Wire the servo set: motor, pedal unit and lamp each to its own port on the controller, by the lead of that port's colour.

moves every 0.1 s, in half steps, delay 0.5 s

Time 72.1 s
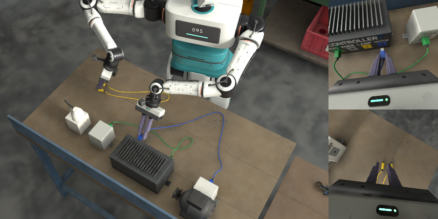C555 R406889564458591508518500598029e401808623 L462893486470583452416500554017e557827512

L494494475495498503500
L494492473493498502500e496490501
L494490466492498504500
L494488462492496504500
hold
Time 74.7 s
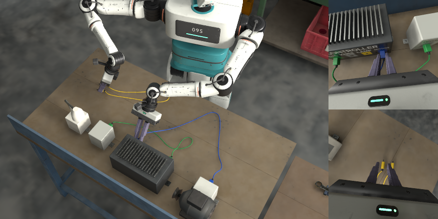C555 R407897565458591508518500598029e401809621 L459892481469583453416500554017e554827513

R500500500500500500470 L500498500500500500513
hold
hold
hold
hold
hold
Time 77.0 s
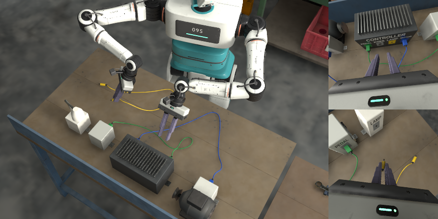C555 R431887537458590491477500597011e404805590 L492879478469582453416500554030e588820501

R575492420498470499500 L546494488e546490513
R576492418498468499500 L523498493e521496507
R575492420499468497500
R569496424499470497500
R559504429498470499500
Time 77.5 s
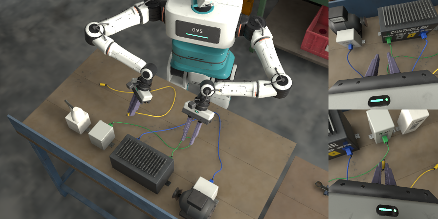C555 R452885515463591479450499586011e415804567 L518875470469582452416500554030e614816503

R534520442498474499500
R510534457498478499500
R496536473498484499500
R492526485500490500500
R494512494
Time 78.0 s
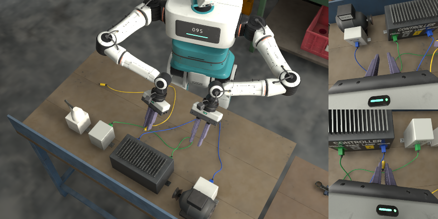C555 R472883493471591470427500568011e430803551 L525874468470583452416500554030e620815505

R498504499
hold
hold
R495500484
R490500467
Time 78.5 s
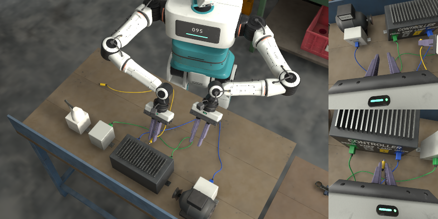C555 R476890482477591464416500554011e433807549 L525874468470583452416500554030e620815505

R487500468
R488500479498498499500
R489500484
R490500484
R490500486499502502500
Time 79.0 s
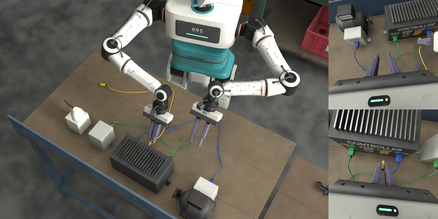C555 R475891479477591465416500554011e434808548 L525874468470583452416500554030e620815505

R489498484
R485496480495500503500
R482494477492502504500
R477490473
R473488468490502505500
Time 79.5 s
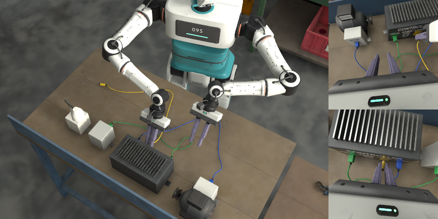C555 R472891474478591464415500553011e435808548 L525874468470583452416500554030e620815505

R471488467
hold
hold
R485494480494502504500
R496498494497500501500
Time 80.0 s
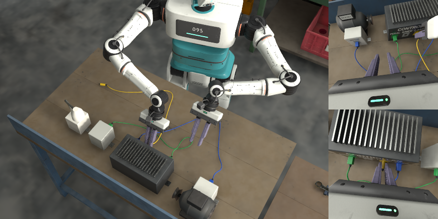C555 R471891473478591465415500553011e435809547 L525874469470582452416500554030e620815505

R502498501
R503498503498500499500
R503498503500500500500
hold
hold
R502498501
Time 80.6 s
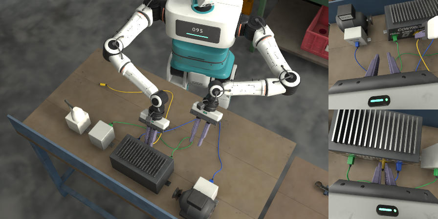C555 R471891473478591465415500553011e435808547 L525874468470583452416500554030e620815505

R500498500500500500519
hold
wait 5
R500500500
R500498500
R506482508
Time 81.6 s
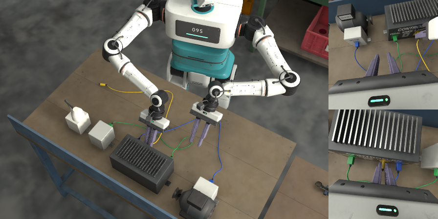C555 R471891473478591464415500553011e435808548 L525874468470583452416500554030e620815505

R508462520
R496454537500506500500
R479458556499514502500
R461476573499522504500
R445494583499530504500
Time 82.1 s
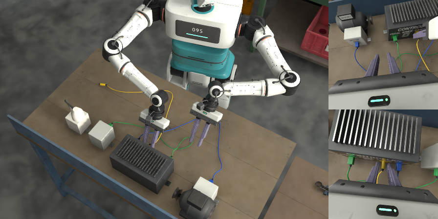C555 R471890473478591464415500553030e435808548 L525874468470583452416500554030e620815505

R437504589501532504500
R435504588501532504500
R437502589498532506500
R436504591498532506500
R436504591500532506500
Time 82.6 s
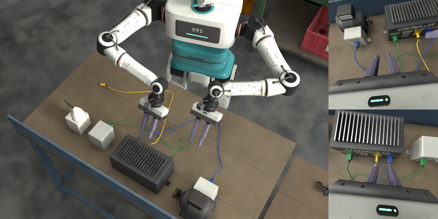C555 R468881485473590465421500561030e428802553 L525874468470583452416500554030e620815505

R436504591501532504500e463498553
R438504591501532504500
R439502589498532506500
R439502589498532506500
R438502591501532504500
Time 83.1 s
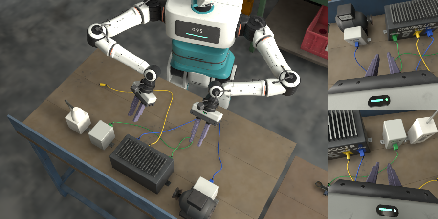C555 R451881510460588473442499582030e416802566 L525874468470583452416500554030e620815505

R438504591501532504500
R439504589498532506500
R441504590498532506500
R441506590500532506500
R441518588501530504500
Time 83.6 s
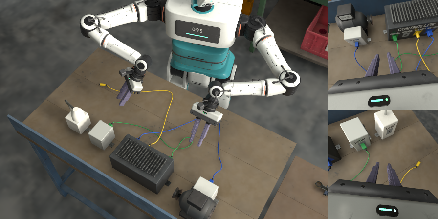C555 R434882535451586485469499595030e406803583 L525874468470583452416500554030e620815505

R448528582499528504500
R460526563499522504500
R474520540499514504500
R488510517
R496504505502502501500
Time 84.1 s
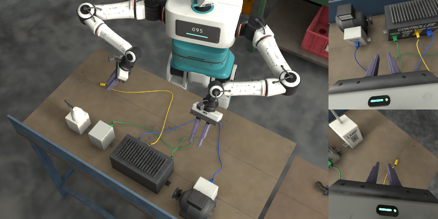C555 R417883559445583500499499600030e400806607 L525874468470583452416500554030e620815505

hold
hold
R502510501
R502520501
R500524500
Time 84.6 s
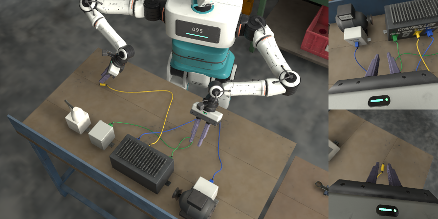C555 R408889574443582509516501599030e401809623 L525874468470583452416500554030e620815505

R503526499
R503530499
R500532500
R500526500
R500516500
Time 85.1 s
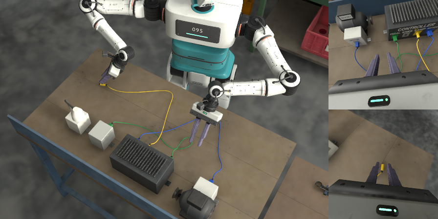C555 R408891574443582510517500599030e401809621 L525874468470583452416500554030e620815505

R500508500
hold
hold
R500500500500500500470
hold
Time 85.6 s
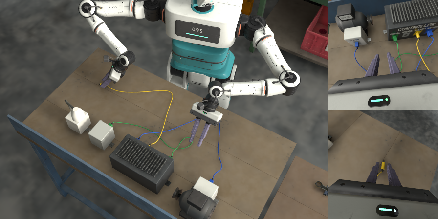C555 R408899574443582510517500599030e400811617 L525874468470583452416500554030e620815505

hold
hold
hold
hold
hold
hold
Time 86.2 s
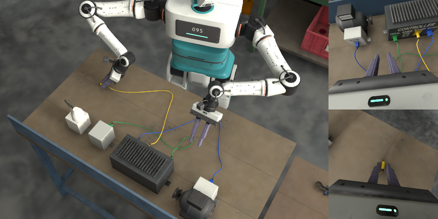C555 R408900574443582510517500599014e400811616 L525874468470583452416500554030e620815505

R500476500502496501500
R499454497504492501500
R496450486506484502500
R494456475509476505500
R491470463511470506500
R489482456513466506500
R488488454513466506500e497492472
R490490453513466506500
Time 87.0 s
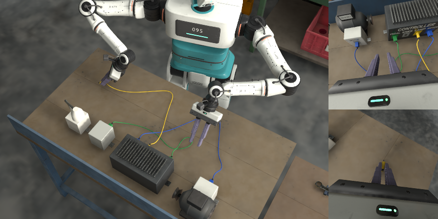C555 R408895574443582509514499599011e401810619 L525874468470583452416500554030e620815505

R490490453511466506500
R490490454511466506500
R490488454513466506500
R490488453513466504500
R490490453511466504500
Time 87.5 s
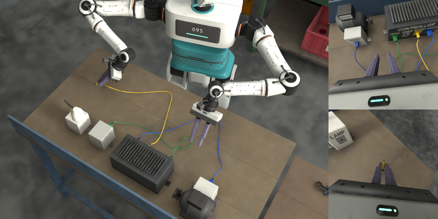C555 R406887564438578500486488598011e400808616 L525874468470583452416500554030e620815505

R492490455511464506500
R492490455513464506500
R492490453513466506500
R490494453511468506500
R489502456511470506500e500492494
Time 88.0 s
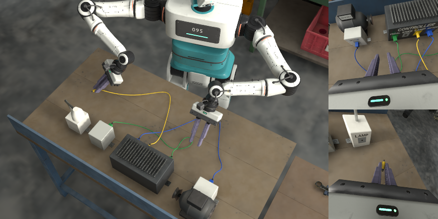C555 R403884551436576489456475587011e400807612 L525874468470583452416500554030e620815505

R489520463509472505500e503494486
R487536468508478503500e500504487
R489534477504486501500e499514491
R492526487502492501500e497512495
R496514492e501506496
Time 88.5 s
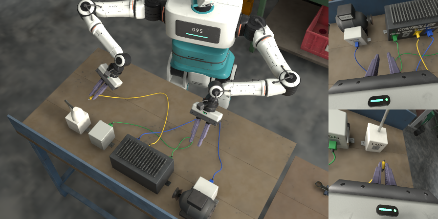C555 R400882539437574477433464565011e400806610 L525874468470583452416500554030e620815505

R501504498500498500500e501502498
Re500500500
hold
R498500499
R494502485
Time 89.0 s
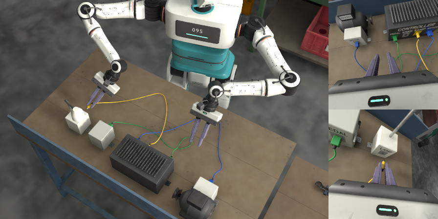C555 R397889531440574470424458550011e400807607 L525874468470583452416500554030e620815505

R490504472502500501500
R490504472
R490502480
R490500484
R490500486
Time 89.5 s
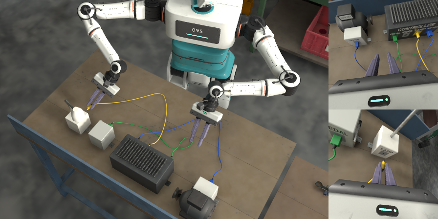C555 R397890530440574470424458549011e400807607 L525874468470583452416500554030e620815505

R492498487
R491496482497498501500
R487492477495498503500
R485488474492498504500
R485484470490498505500
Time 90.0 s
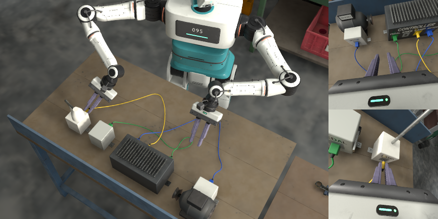C555 R394890524440574471424457549011e401807602 L525874468470583452416500554030e620815505

R484480465489496509500
R482480465
hold
hold
R490490480492498504500
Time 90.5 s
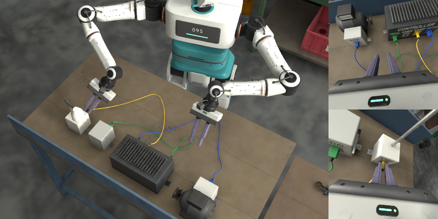C555 R393890522441575471423458548011e401806601 L525874468470583452416500554030e620815505

R497498495500500500500
R500500500
R503500503
R503500503
hold
R503500505 L500500500
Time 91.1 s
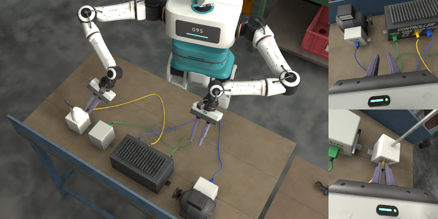C555 R393890522441575471423457548011e401806600 L525874468470583452416500554030e620815505

hold
R503500503
R502500501
R500500500503500499518
hold
